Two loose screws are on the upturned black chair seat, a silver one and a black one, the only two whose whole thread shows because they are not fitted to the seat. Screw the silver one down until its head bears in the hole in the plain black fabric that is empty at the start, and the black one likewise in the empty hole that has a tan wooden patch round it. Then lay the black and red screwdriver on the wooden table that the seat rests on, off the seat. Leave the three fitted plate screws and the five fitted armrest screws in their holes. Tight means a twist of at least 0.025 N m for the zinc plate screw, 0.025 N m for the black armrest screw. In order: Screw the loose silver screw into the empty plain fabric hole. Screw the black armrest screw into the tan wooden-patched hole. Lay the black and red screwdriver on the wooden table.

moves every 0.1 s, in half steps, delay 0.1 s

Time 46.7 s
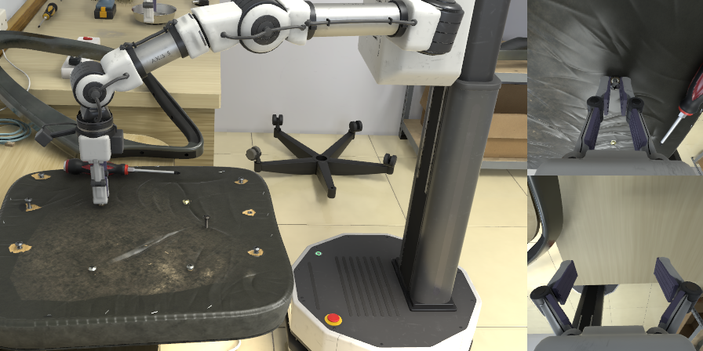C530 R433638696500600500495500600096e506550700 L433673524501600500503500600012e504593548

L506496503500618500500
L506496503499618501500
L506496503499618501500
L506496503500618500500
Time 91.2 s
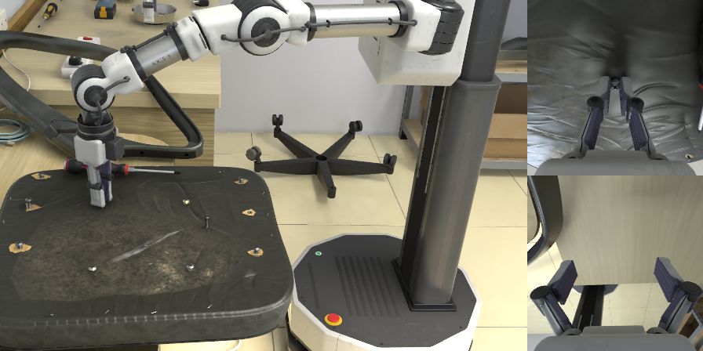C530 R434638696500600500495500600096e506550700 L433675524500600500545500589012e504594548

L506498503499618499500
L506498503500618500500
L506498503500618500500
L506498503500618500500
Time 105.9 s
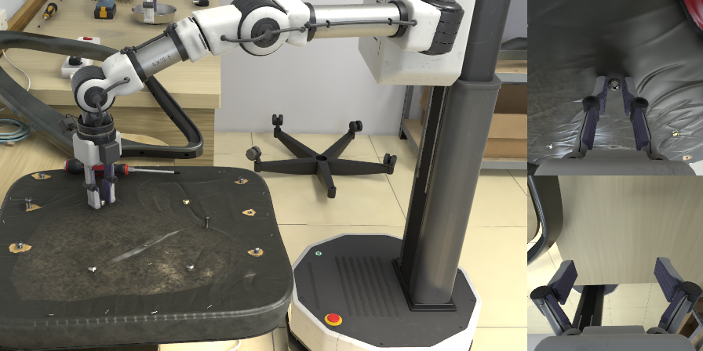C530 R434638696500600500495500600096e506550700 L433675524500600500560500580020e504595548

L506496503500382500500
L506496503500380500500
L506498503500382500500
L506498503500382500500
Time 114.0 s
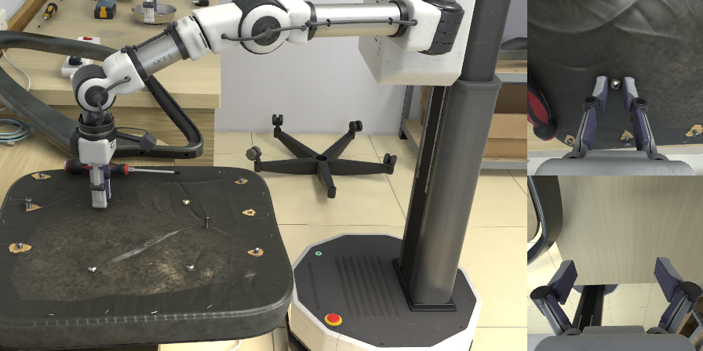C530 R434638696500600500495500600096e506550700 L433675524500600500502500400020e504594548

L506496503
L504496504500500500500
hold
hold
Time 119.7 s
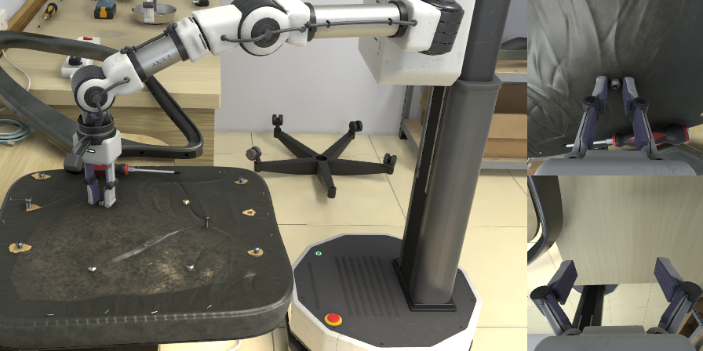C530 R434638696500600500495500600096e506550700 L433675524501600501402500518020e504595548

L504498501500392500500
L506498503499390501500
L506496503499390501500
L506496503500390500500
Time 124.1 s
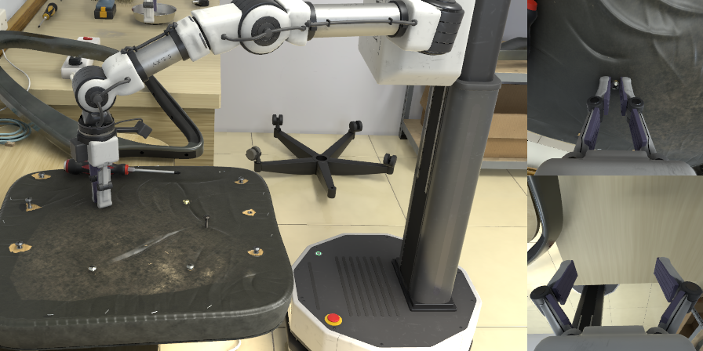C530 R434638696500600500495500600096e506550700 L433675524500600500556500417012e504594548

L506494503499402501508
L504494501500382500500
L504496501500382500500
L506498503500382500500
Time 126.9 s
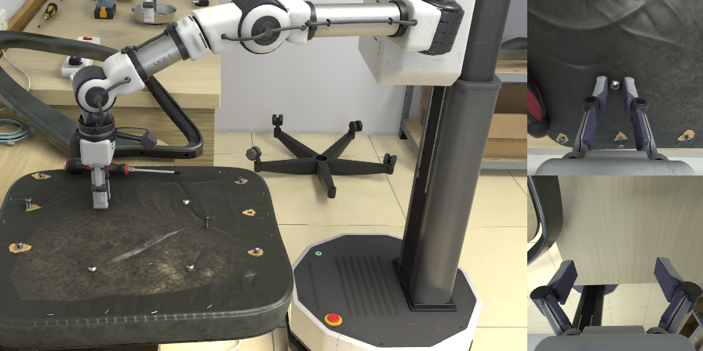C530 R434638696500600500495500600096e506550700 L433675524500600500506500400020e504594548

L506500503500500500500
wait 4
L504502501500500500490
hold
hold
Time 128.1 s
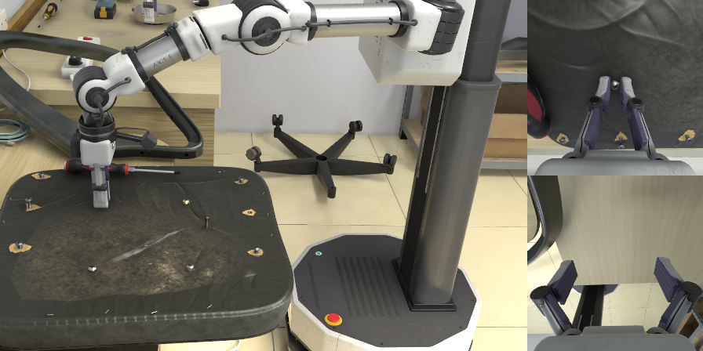C530 R434638696500600500495500600096e506551700 L433675524500600500500500400013e504594548

L504502501499610499500
L503502503499612501500
L504502504499614501500
L506504503500614500500
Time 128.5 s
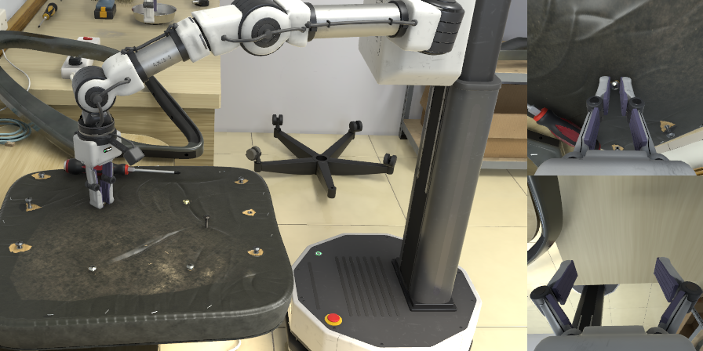C530 R434638696500600500495500600096e506551700 L433675524500600500431500428013e504594548

L506502503499612499500
L504502501499610499500
L504502501500610500500
L506502500500612500500
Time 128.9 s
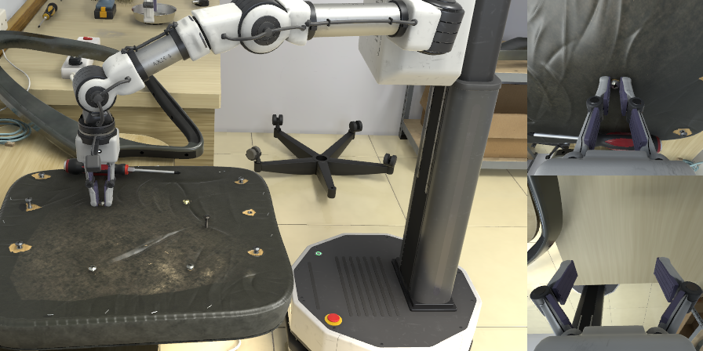C530 R434638696500600500495500600096e506551700 L433675524500600500400500502013e504594548

L504502498499612501500
L503502500499610501500
L503502500497610500500
L503502500497612500500
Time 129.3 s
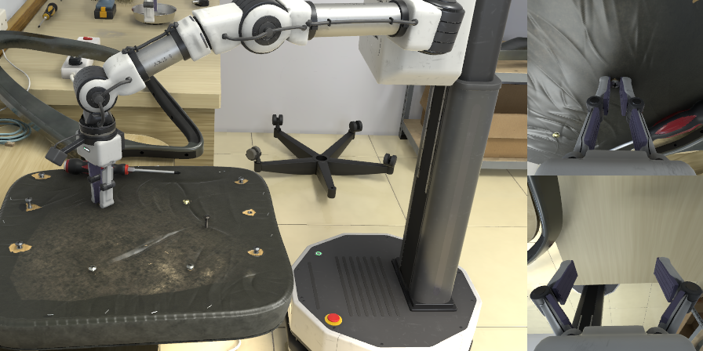C530 R434638696500600500495500600096e506551700 L433675524499600500433499575013e504594548

L503504500499612501500
L501504501500612500500
L503504503499612499500
L503502503499612501500
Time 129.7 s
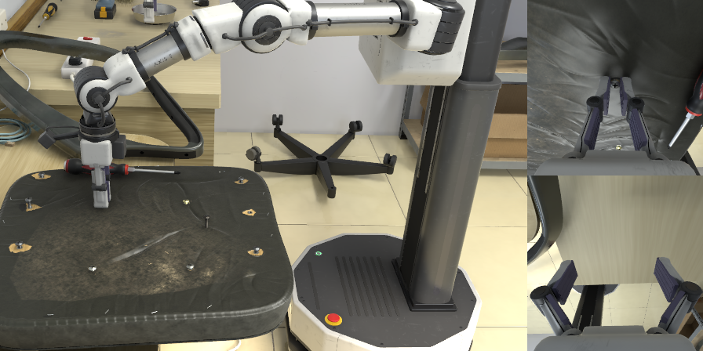C530 R434638696500600500495500600096e506551700 L433675524500600500510500600013e504594548

L503502503499612501500
L504504501500610500500
L506504503500610500500
L506504503499610501500
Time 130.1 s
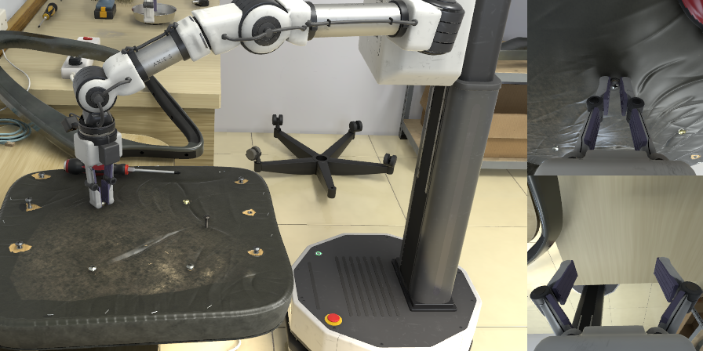C530 R434638696500600500495500600096e506551700 L433675524500600500580500560013e504594548

L506502503499612501500
L504502501499612499500
L504504501499612499500
L504504501500610500500
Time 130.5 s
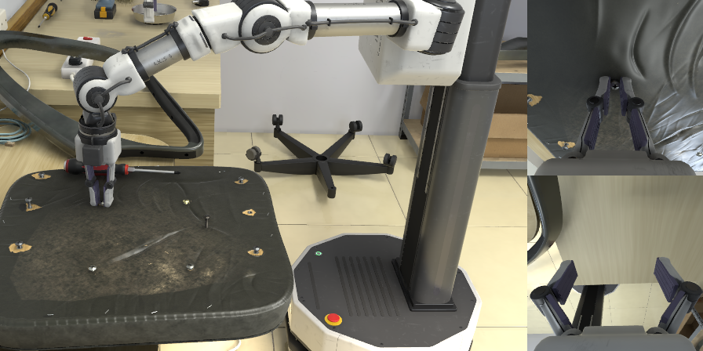C530 R434638696500600500495500600096e506551700 L433675524499600500598501483013e504594548

L504504501500610500500
L504502501499586501500
L504502501499544501500
hold
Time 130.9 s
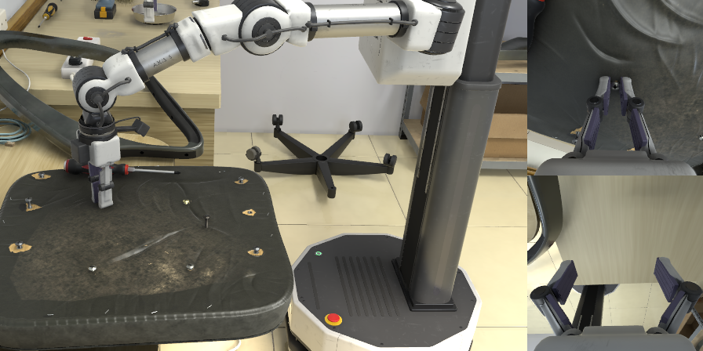C530 R434638696500600500495500600096e506551700 L433675524500600500560500420013e504594548

L504502501500502500500
hold
hold
L504500501500452500508
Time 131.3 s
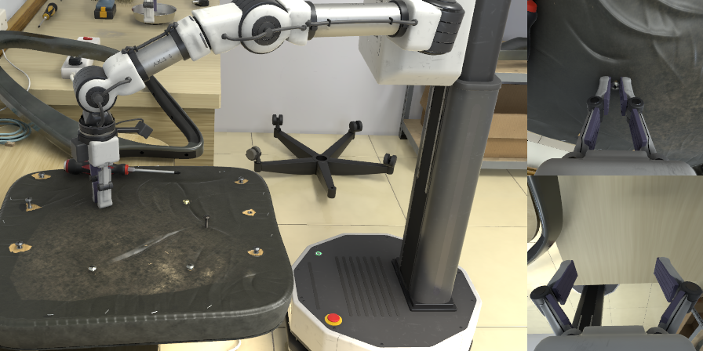C530 R434638696500600500495500600096e506551700 L433675524500600500556500417012e504594548

L504496501500402500500
L504496501500382500500
L503496503499382501500
L503496503499382501500
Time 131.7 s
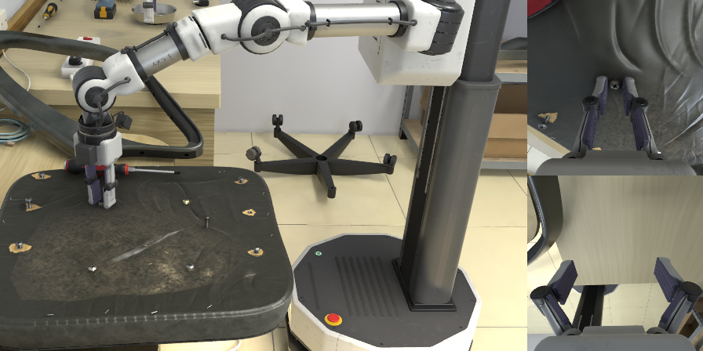C530 R433638696500600500495500600096e506551700 L433675524500600500596500471020e504594548

L506496503500382500500
L506496503501382501500
L504496501500382500500
L504496501500382500500
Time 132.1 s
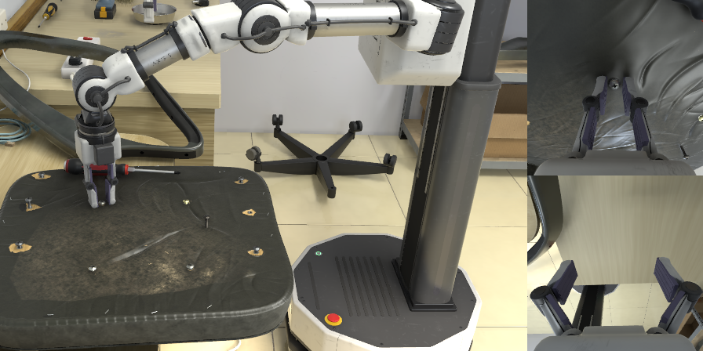C530 R434638696500600500495500600096e506550700 L433675524500600500583500556020e504593548

L506498503500380500500
L506498503500382500500
L506498503500382500500
L506498503500382500500
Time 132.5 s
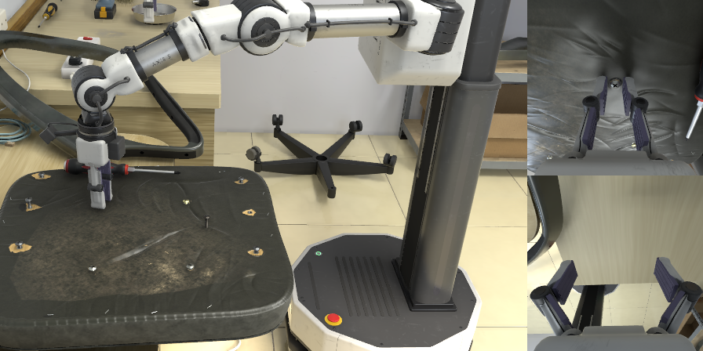C530 R434638696500600500495500600096e506550700 L433675524501600500509500600020e504595548

L506496503500382500500
L506496503500382500500
L504496501500382500500
L504498501500382500500
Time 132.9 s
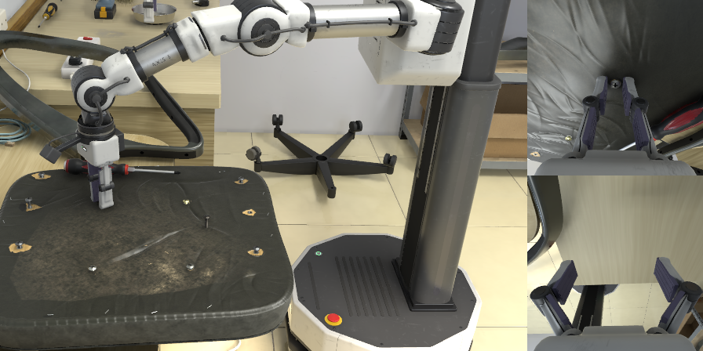C530 R434638696500600500495500600096e506550700 L433675524501600500428500570020e504595548

L506498503499384501500
L506498503499382501500
L506496503500380500500
L506496503500382500500
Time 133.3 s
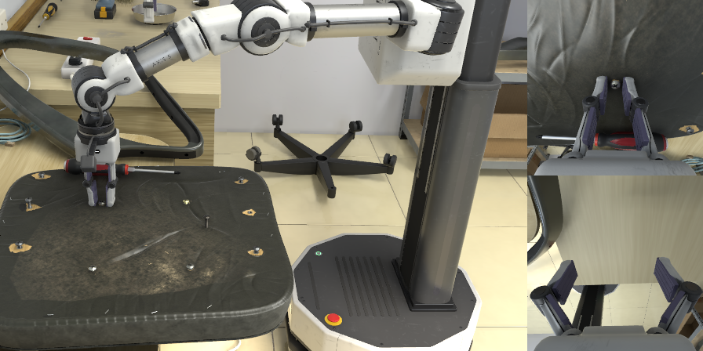C530 R434638696500600500495500600096e506550700 L433675524500600500401500489020e504594548

L504496501500382500500
L503496503500384500500
L506498503500382500500
L506498503499382501500
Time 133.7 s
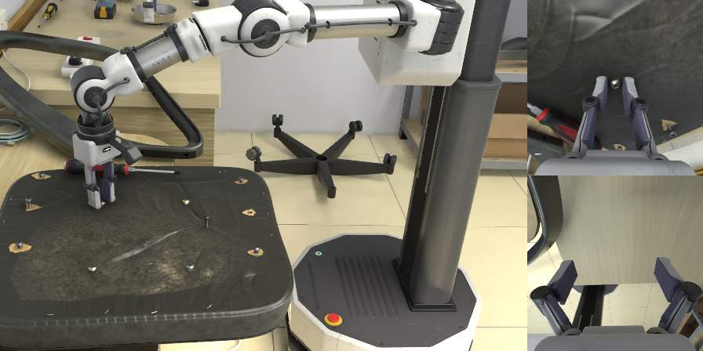C530 R434638696500600500495500600096e506550700 L433675524501600501446501416020e504595548

L506498503499390501500
L504500504500432500500
L503502503500476500500
hold
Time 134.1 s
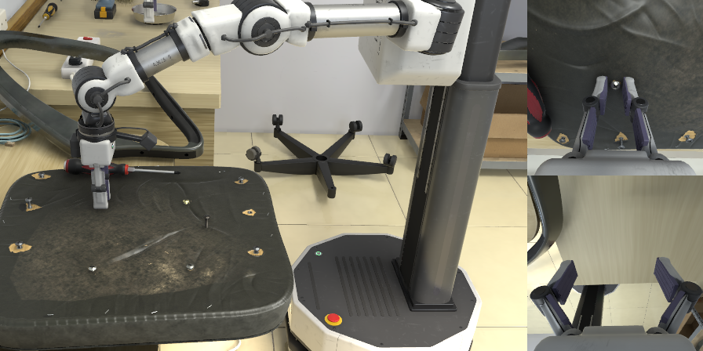C530 R434638696500600500495500600096e506550700 L433675524500600501506501400020e504594548

hold
L506498503
L506498503500510500488
L504496501500550500500
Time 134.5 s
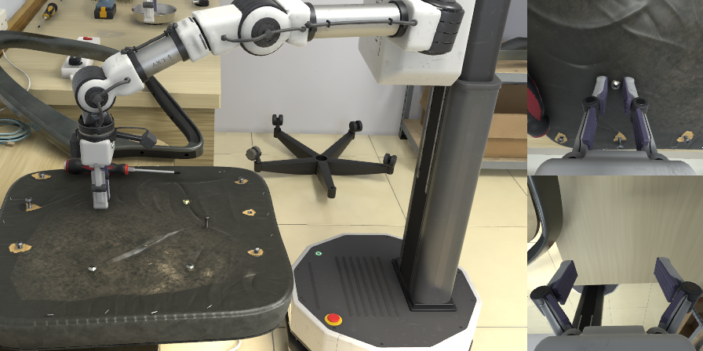C530 R433638696500600500495500600096e506551700 L433675524500600500506500400020e504595548

L504496501500594500500
L506496503501616501500
L506496503501618501500
L506498503500618500500
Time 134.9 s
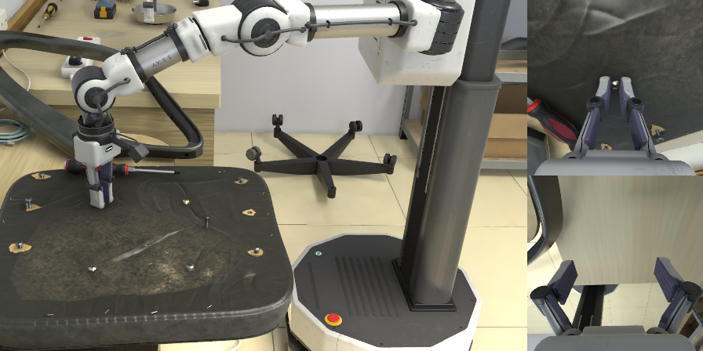C530 R434638696500600500495500600096e506550700 L433675524500600501441501419011e504595548

L506500503500618500500
L506502503500618500500
L506502503500620500500
L506502503500618500500
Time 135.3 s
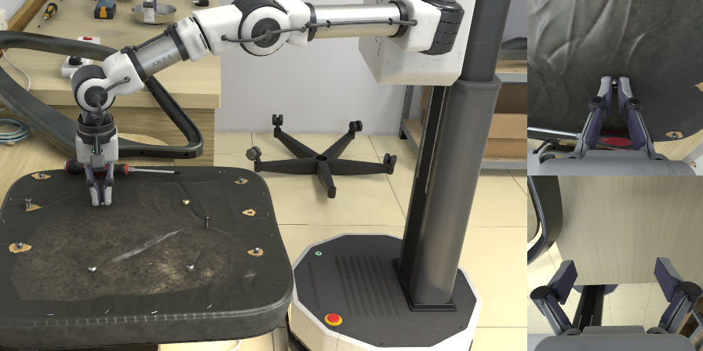C530 R434638696500600500495500600096e506550700 L433675524500600500400500494008e504595548

L506502503500618500496
L506502503500618500500
L506502503499618499500
L506504503499618499506
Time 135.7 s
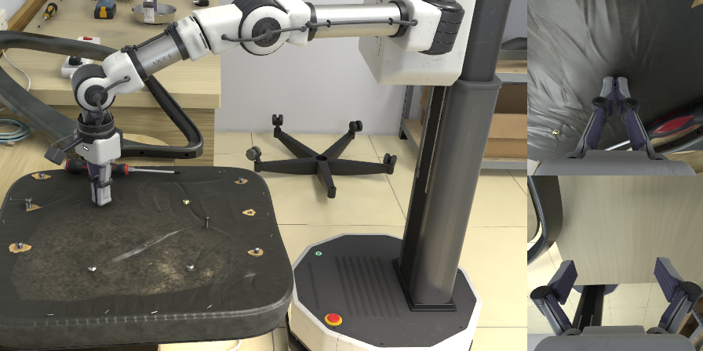C530 R434638696500600500495500600096e506551700 L433675524500600500432500573000e504595548

L506504503500592500500
L504498501500490500500
hold
hold
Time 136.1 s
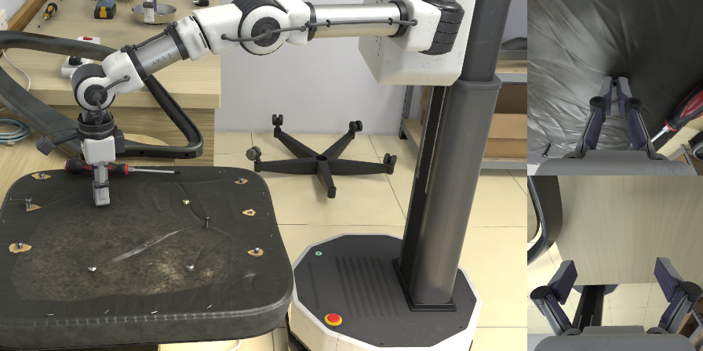C530 R434638696500600500495500600096e506551700 L433675524501600500458501591007e504595548

hold
hold
L506498503500456500512
L506500503500412500500
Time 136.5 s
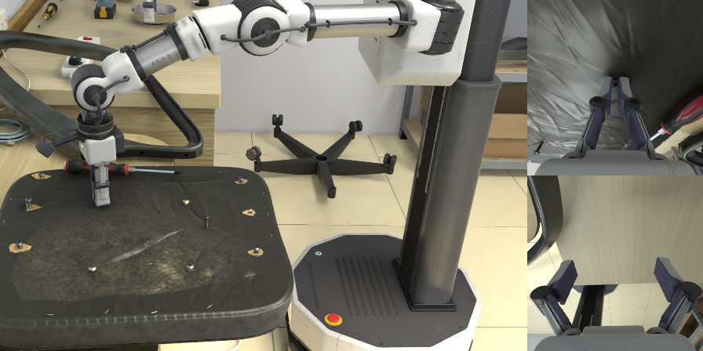C530 R434638696500600500495500600096e506550700 L433675524501600500453501588008e504595548

L506500503500396500500
L506498503499396501500
L507498504499394501500
L506496503500394500500
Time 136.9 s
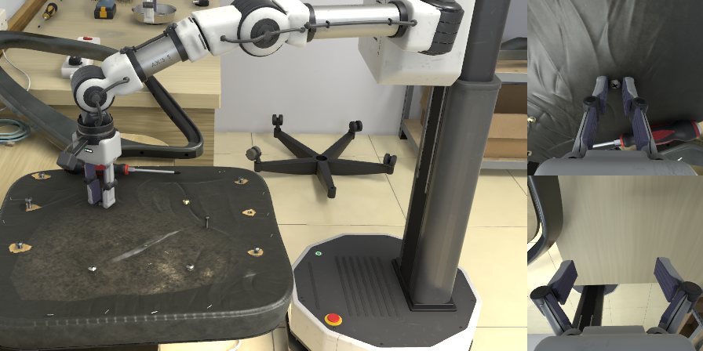C530 R433638696500600500495500600096e506550700 L433675524501600500405501531020e504595548

L506496503500396500500
L506498503500396500500
L506496503499394501500
L504496501499394501500
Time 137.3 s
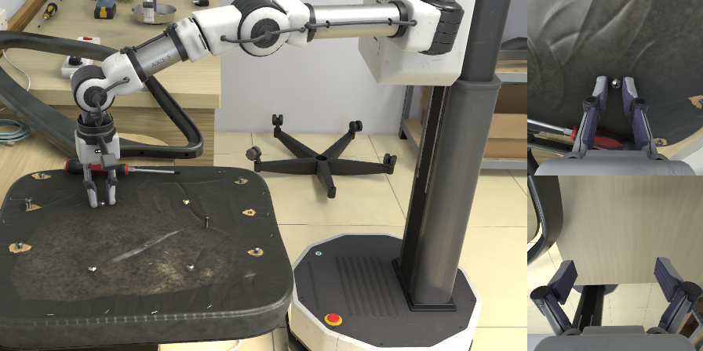C530 R434638696500600500495500600096e506550700 L433675524501600500411501454020e504595548

L504496501501394501500
L506498503501396501500
L506498503500396500500
L504498504500402500500
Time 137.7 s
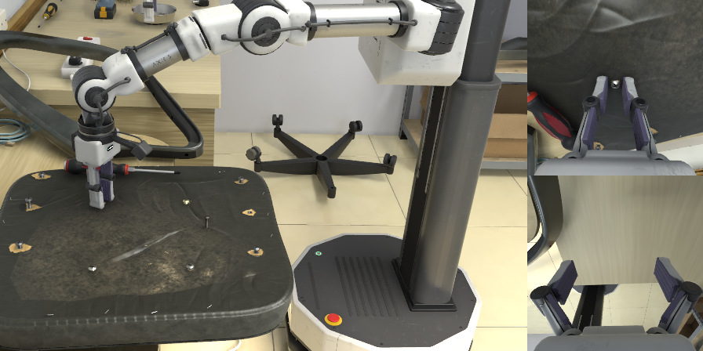C530 R434638696500600500495500600096e506550700 L433675524500600501470501405020e504594548

L504500504500438500500
L504502501500478500500
hold
hold
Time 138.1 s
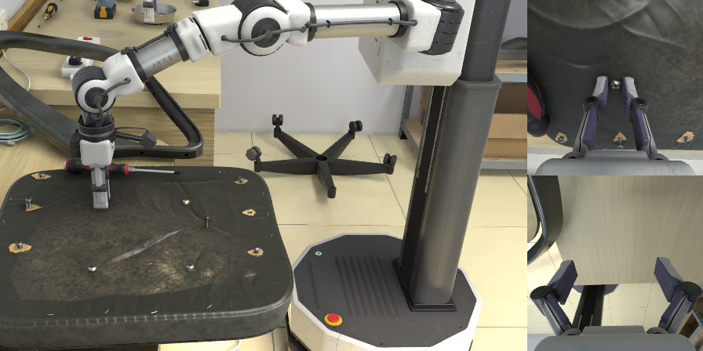C530 R434638696500600500495500600096e506550700 L433675524500600501507501400019e504595548

hold
hold
L506502503
L506502503499502501490
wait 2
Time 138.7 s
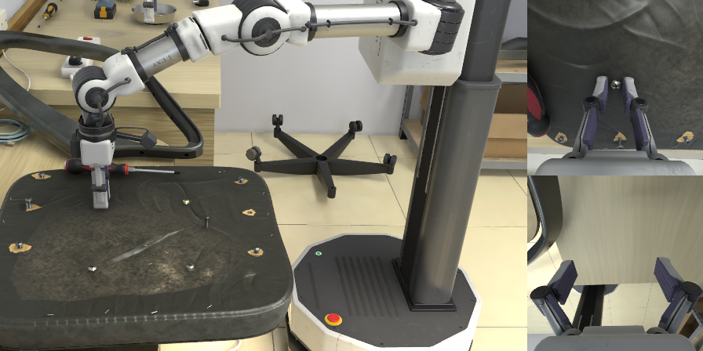C530 R434638696500600500495500600096e506550700 L433675524500600501507501400019e504594548

hold
L506502503501524499500
L506502503500568500500
L504504504500600500500
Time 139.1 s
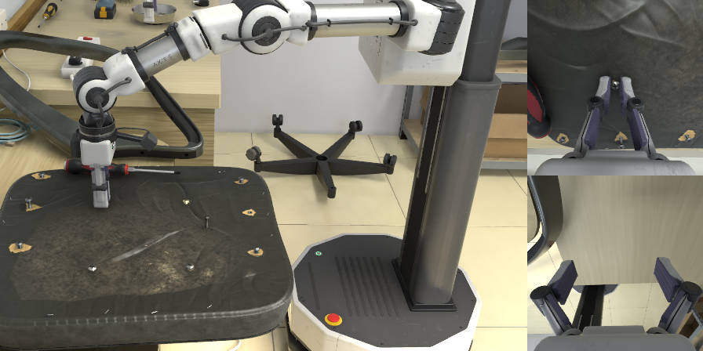C530 R434638696500600500495500600096e506551700 L433675524500600501500501400012e504594548

L504504504500610500500
L504504504500612500500
L504504504500612500500
L504504504501612501500
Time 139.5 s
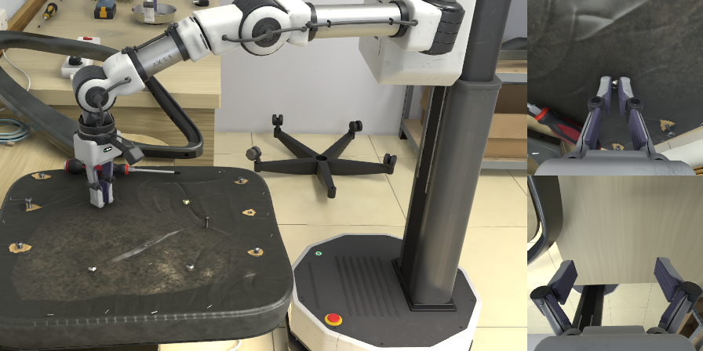C530 R434638696500600500495500600096e506551700 L433675524500600500430500428010e504595548

L504504504501612501500
L506502503500612500500
L504502504500612500500
L504502504501612501500
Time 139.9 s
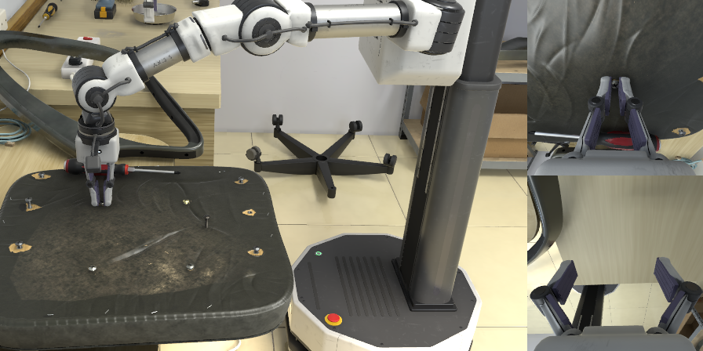C530 R434638696500600500495500600096e506551700 L433675524500600501400500502010e504595548

L504504504500610503500
L504502504499612501500
L504502504500614500500
L504504504500612500500
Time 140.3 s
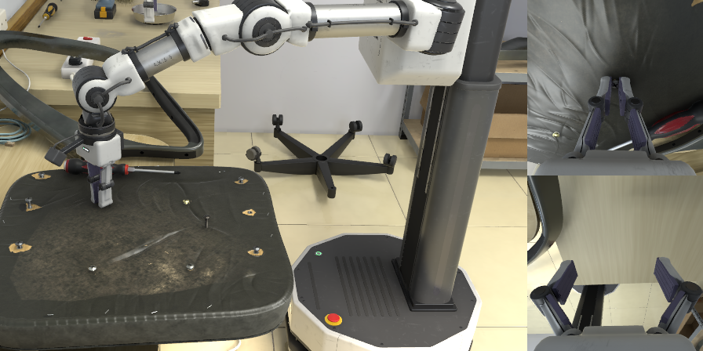C530 R434638696500600500495500600096e506551700 L433675524499600501433499574010e504595548

L506504503501612501500
L506502503501612501500
L504502504499612501500
L504502504499612501500
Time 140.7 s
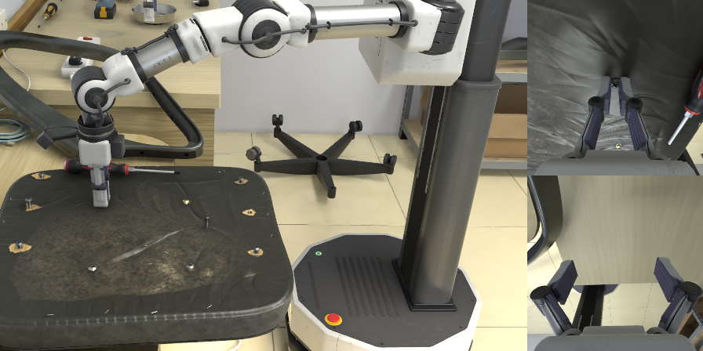C530 R434638696500600500495500600096e506551700 L433675524500600502509498600010e504596548

L504502504500610500500
L504502504500612500500
L504504504500612503500
L507502504500614503500
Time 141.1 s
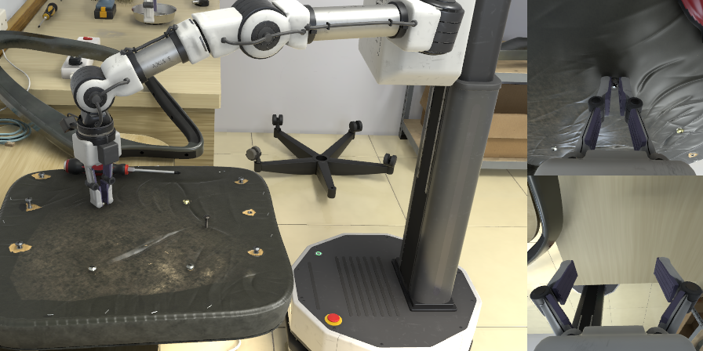C530 R434638696500600500495500600096e506551700 L433675524501600501579499561010e504596548

L506502503500612500500
L506504503500612500500
L504504504500612500500
L504502504500612500500
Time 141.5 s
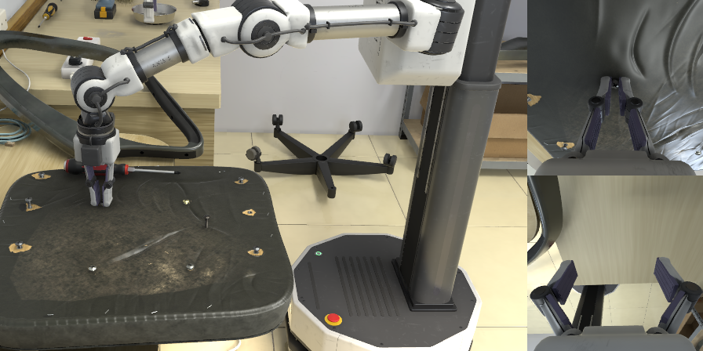C530 R434638696500600500495500600096e506551700 L433675524500600501599500483010e504595548

L506502503499612501500
L506502503500588503500
L506502503501542501500
hold
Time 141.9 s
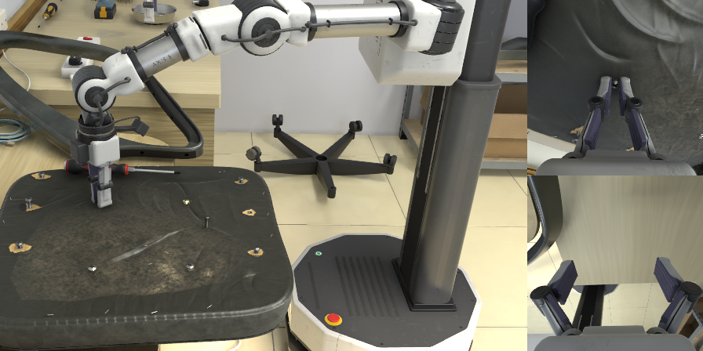C530 R434638696500600500495500600096e506551700 L433675524500600500560500420010e504595548

L506502503500504500500
hold
hold
L506500503500452500510
